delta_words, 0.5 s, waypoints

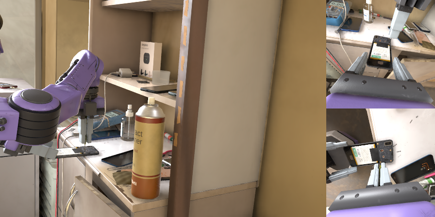R -206 298 984, 0 100 0, 87 0 50, 7. L -303 333 968, 81 41 42, 45 0 -89, 72. Camera 350, 1 19 98, 100 -7 0

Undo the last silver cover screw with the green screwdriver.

R up 7 ccw 3 close 7 L right 0 close 3
